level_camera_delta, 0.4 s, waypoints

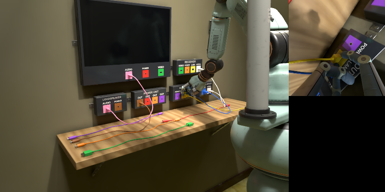R 247 274 1249, -43 72 54, -44 -69 57, 32, tips 0 28 102, 20 9 146, -20 9 146. Base. Camera 1171, 0 22 98, 100 1 0

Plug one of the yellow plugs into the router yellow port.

R502501497499501500499t500500500i499500500m501500501 B500500500
